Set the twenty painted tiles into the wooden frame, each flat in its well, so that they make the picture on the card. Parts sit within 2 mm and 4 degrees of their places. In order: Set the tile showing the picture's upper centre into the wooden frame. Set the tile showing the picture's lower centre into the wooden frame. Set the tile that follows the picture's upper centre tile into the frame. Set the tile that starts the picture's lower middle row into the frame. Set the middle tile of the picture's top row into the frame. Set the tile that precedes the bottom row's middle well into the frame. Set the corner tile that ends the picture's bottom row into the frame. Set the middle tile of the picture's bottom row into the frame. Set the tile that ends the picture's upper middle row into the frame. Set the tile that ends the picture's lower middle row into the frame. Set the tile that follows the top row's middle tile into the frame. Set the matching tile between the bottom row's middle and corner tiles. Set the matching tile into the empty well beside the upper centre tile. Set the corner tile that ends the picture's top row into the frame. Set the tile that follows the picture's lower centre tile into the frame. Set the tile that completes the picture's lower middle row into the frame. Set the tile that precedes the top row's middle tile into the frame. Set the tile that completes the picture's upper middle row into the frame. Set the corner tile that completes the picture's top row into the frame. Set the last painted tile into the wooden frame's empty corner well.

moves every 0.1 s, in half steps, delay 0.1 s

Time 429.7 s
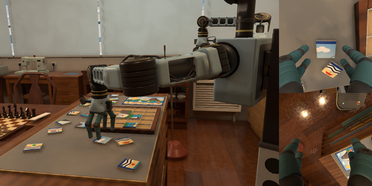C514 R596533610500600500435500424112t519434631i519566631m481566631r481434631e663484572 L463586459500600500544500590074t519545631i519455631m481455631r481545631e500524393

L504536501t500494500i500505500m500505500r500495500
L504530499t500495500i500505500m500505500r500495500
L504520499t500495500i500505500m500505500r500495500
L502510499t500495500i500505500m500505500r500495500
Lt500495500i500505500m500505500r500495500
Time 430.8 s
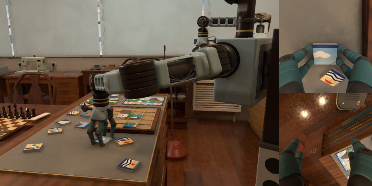C514 R596533610500600500435500424112t519434631i519566631m481566631r481434631e663484572 L463593460500600500544500590052t519533630i519464631m481464631r481534631e499525394

Lt500487498i500522496m500521496
hold
L501496497
L501486497
L502472506
L503458520500498500500
L504454549500494500500e478494535
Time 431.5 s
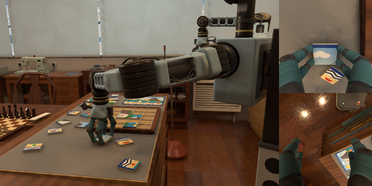C514 R596533610500600500435500424112t519434631i519566631m481566631r481434631e663484572 L463591460500600500544500590050t519532630i519466631m481466631r481532631e500525393

L503460583500490500500
L503472620500484500500
L504484647500482500500
L505492663501480502500
L508496671501480502500
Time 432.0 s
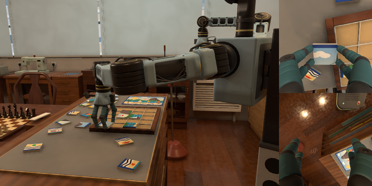C514 R596533610500600500435500424112t519434631i519566631m481566631r481434631e663484572 L463584482500600500535500594050t519532630i519466631m481466631r481532631e492526408

L507498669501478502500
L508500664501480502500
L506500646503482501500
L506500616503486503500
L504500579503490503500
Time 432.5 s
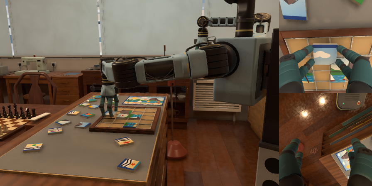C514 R596533610500600500435500424112t519434631i519566631m481566631r481434631e663484572 L464584517501600499521501598050t519532630i519466631m481466631r481532631e490528443

L502500544
L500500517
hold
hold
hold
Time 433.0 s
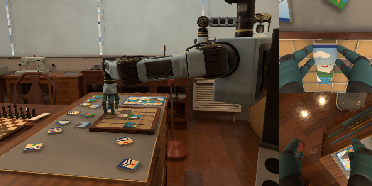C514 R596533610500600500435500424112t519434631i519566631m481566631r481434631e663484572 L464585526499600500518500598050t519532630i519466631m481466631r481532631e493528454

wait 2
L501508497
L501516497
L501522496499500498500
L499522496
L499518498
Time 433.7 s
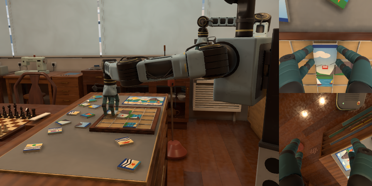C514 R596533610500600500435500424112t519434631i519566631m481566631r481434631e663484572 L464587526500600500518500598050t519532630i519466631m481466631r481532631e493529454

L501512497
L501506497
hold
L501500497
hold
